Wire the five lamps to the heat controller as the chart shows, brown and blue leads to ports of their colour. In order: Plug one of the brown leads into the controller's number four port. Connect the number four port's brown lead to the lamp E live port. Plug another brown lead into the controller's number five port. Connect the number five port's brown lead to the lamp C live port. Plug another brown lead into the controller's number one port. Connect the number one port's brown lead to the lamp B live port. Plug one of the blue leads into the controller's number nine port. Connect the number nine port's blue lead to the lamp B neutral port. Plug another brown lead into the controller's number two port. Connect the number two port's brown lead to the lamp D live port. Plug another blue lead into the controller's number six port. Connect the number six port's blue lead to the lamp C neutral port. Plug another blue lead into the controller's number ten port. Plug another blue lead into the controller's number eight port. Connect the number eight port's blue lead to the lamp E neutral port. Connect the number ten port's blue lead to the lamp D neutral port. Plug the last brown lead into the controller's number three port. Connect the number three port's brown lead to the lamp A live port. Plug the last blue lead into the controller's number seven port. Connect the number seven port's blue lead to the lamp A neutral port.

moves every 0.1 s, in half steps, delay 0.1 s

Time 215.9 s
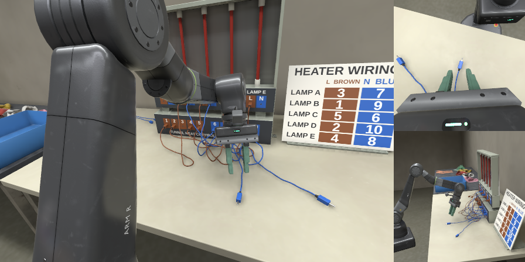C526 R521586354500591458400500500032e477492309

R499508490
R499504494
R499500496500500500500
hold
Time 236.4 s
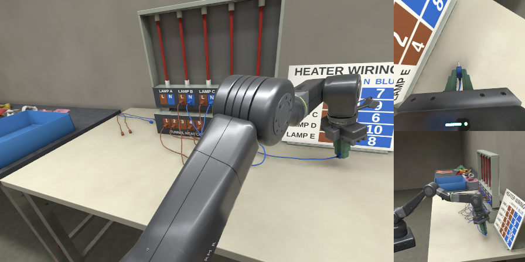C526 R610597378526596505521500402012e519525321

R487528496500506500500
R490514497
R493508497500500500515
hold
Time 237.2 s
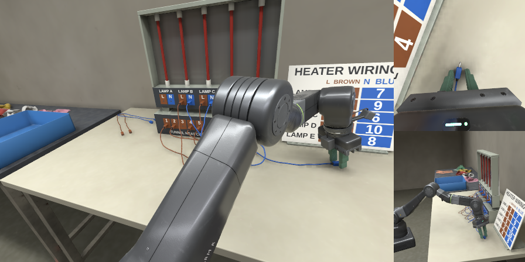C526 R608603377526596504516500401027e519526322

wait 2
R498498498501506496500
R496498499503514490500
R496496501502522484500
R496496501501526480500
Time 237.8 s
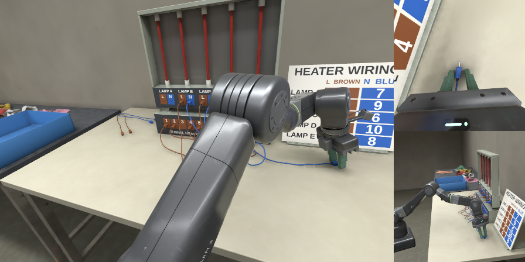C526 R608603377532595503509500400027e518525322

R496498501500522484500
R498498500500514488473
hold
hold
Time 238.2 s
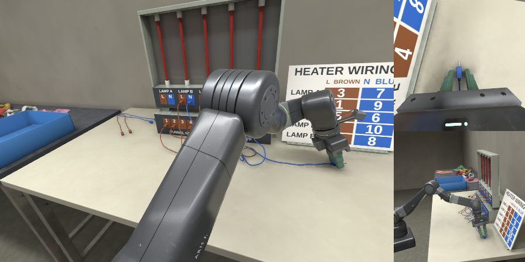C526 R608603378542591498495500400027e514523323

R498496498500500500500
hold
hold
R498498498
hold
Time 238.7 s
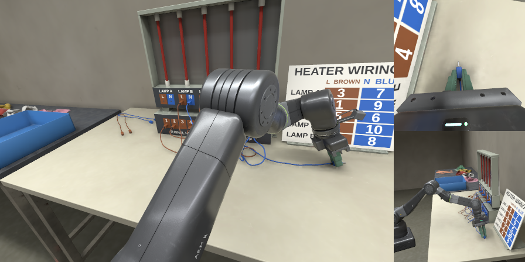C526 R607603378542591498495500400012e514523323

hold
R498488498
R498474498
R492456501500496500500
R486440504500492500500
R469426512500486500500
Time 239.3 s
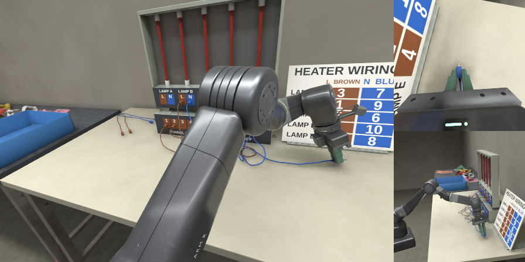C526 R607596378542591499497500400012e512519322

R450422521500478500500
R427424529500468500500
R409432531500462500500
R397438529500460500500
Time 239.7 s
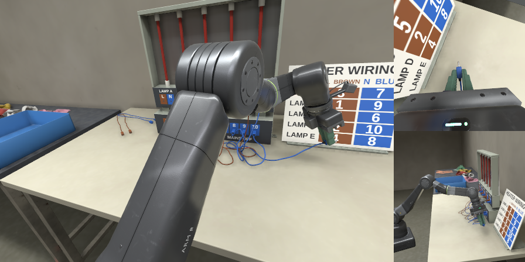C526 R594580384542591507517500402012e501507317

R393442527500458500500
R391444526500456500500
R388446524500458500500
R386450522500458500500
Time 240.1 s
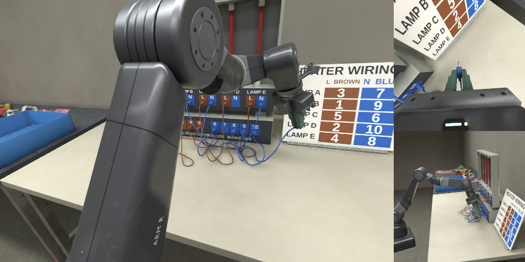C526 R573569390539590519545500411012e490497311

R386454524500458500500
R389466528500458502500
R390478534500458502500
R400494549502458500500
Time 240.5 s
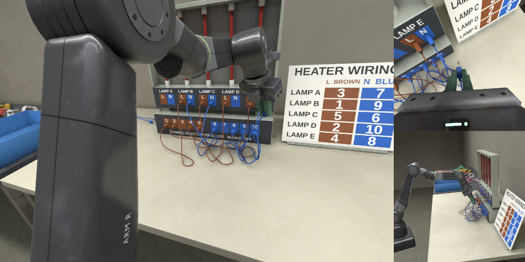C526 R545559397529590531574500433012e476489303

R414510561502458500500
R439520569500464502500
R462520572500472502500
R482514561502480500500
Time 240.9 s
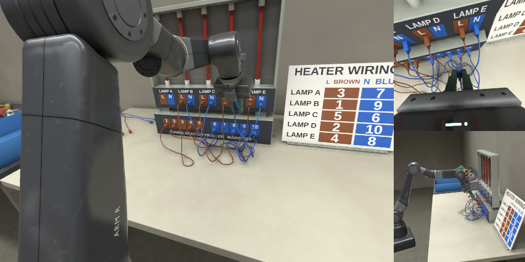C526 R530561409520590538589500454012e473490307

R496506543502488500500
R502500526502494500500
R502500516
R501498508
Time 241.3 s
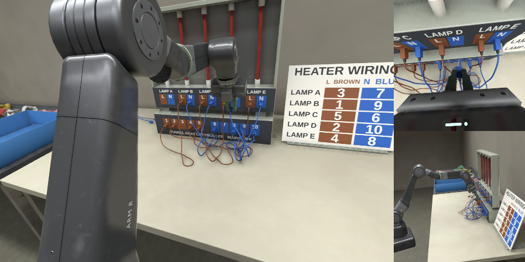C526 R528563420516590541593500464012e475495315

R501496504500500500500
R500498500
hold
hold
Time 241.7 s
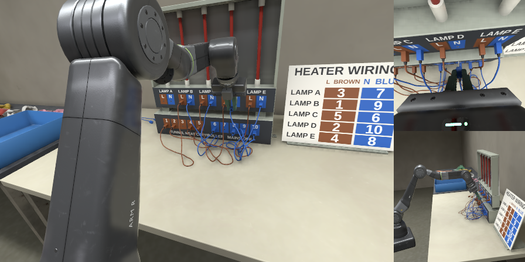C526 R528563421515590541594500465012e475496316

R500498498
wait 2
R506498515
R513498533
R513500536
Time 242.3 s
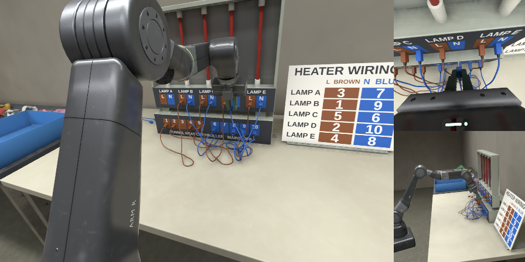C526 R529563422515590541594500465012e476498318

R510498529502498500500
R507496521
R506496515
R506498515
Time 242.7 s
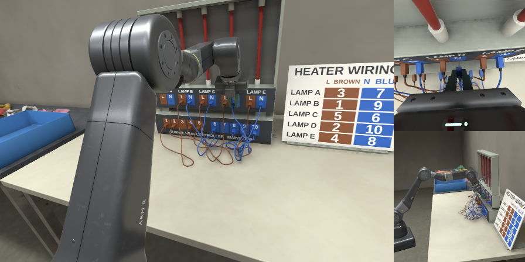C526 R531563430515590541594500465012e478503324

R506498515
R507498519
R507498519
R507500517
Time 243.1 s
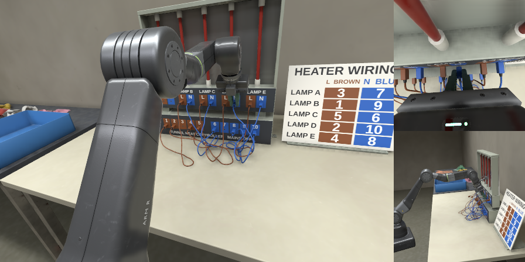C526 R533563433514590540594500465012e480508329

hold
hold
R501498504502500500500
R498498498500500500500
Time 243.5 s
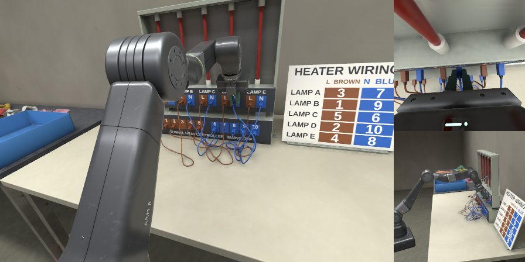C526 R533563433514591540594500465012e480508329

R497498496
hold
hold
hold
hold
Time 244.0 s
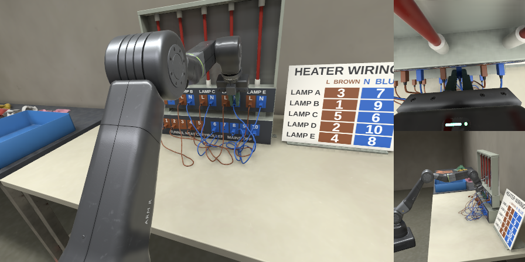C526 R533563433515591540594500465012e480507328

R498498498500500500515
hold
hold
hold
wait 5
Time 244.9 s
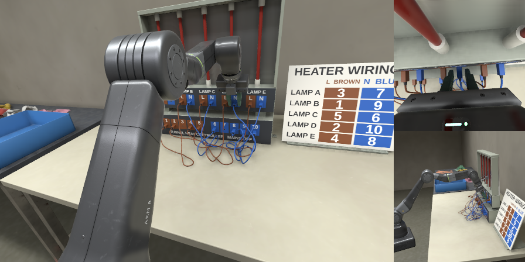C526 R533563433514591540594500465027e480507328

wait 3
R497492490
R491486481500502500500
R485476468500504500500
R477470455500508500500
R462472443500520500500
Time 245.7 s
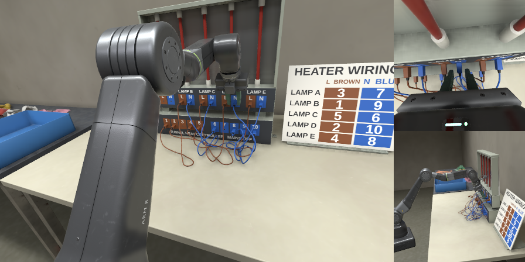C526 R531561430515591540593500464027e478503325

R444478435500534500500
R428490432498548500500
R415500431498558500500
R410506432500564500500
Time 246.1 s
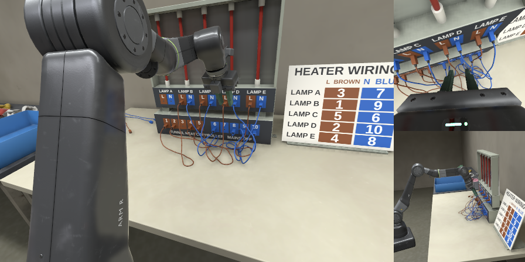C526 R520557416524591535581501442027e469492312

R409510430500566500500
R409510428498568500500
R407510428498568500500
R407510430500568500500
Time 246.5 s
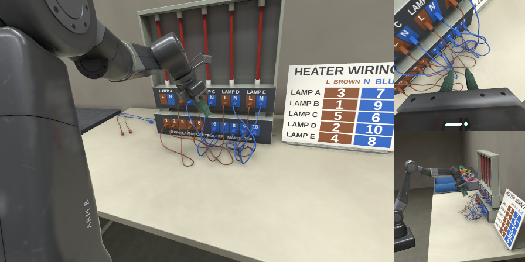C526 R500559401538591518543500410027e458486302

R409510430500568500500
R409510430498568502500
R407510428498568502500
R407510428498568502500
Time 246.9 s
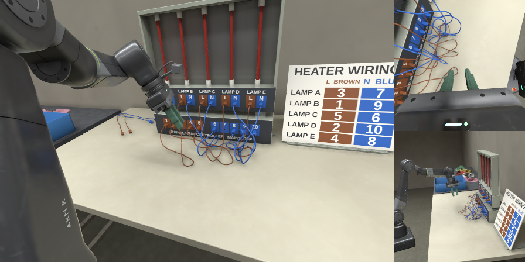C526 R479561385543590497493501400027e451485298

R409510430498566502500
R418510437498560502500
R430508447498552502500
R450504463498538502500
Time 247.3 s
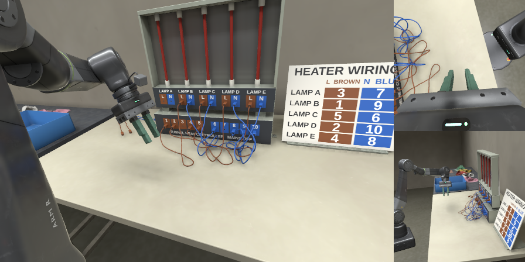C526 R460563370536590478446501416027e446484296

R468502476500524502500
R484500488500512502500
hold
hold
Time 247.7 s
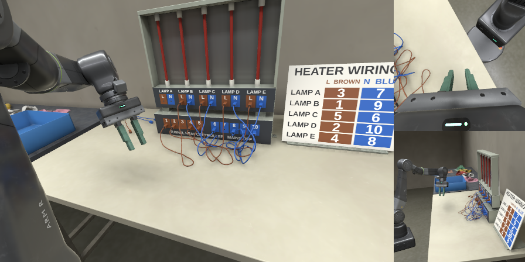C526 R452564365531591471430500428027e444484294

hold
hold
hold
R504500497
hold
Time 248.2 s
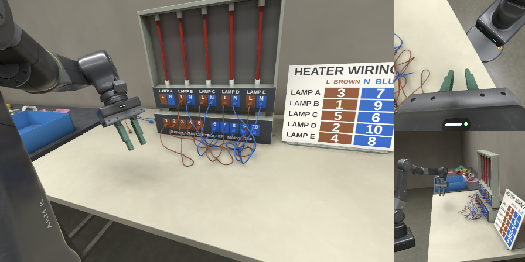C526 R452564365530591471430500428027e444484295

hold
hold
B501502499
B503507497
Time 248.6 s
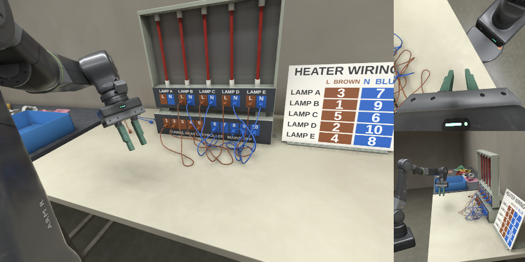C526 R452564365530591471430500428027e444484295

R500500500 B506514495
B510522492
B513530489
B516537486
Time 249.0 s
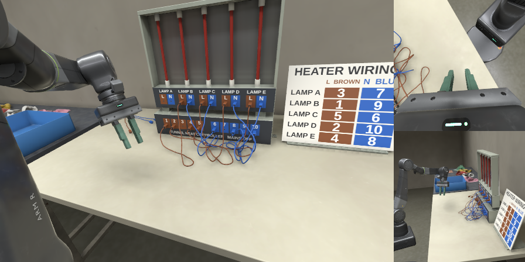C526 R448564369529591470429500430027e439484298

B518542484
B521547482
B523552480
B525556478
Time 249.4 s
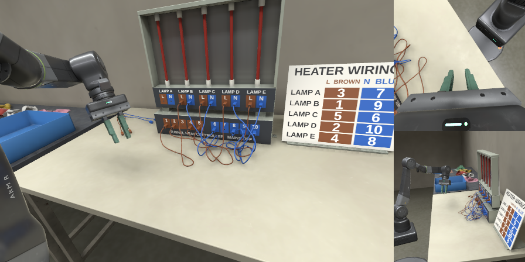C526 R433564380528591468425500434027e419484311

B526559477
B528561476
B528563476
B528563476
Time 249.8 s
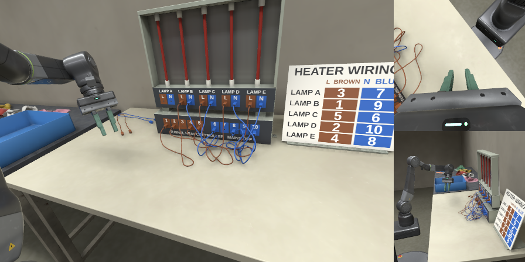C526 R419564393526591467421500439027e404484323

B528562476
B527560477
B526558478
B524555479
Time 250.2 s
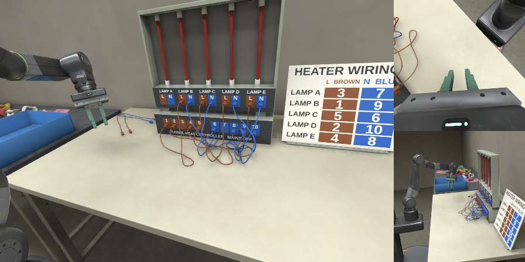C526 R404565410523591465416500445027e383484341

B522551480
B520546482
B518540485
B515533487
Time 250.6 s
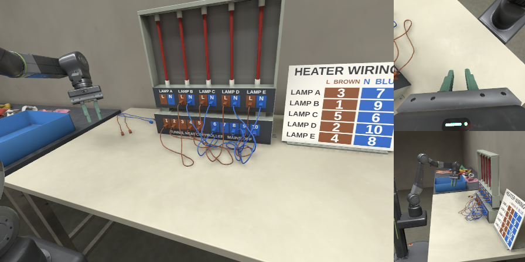C526 R392565424521591463413500450027e367484357

B512526490
B508520493
B505512495
B502505498
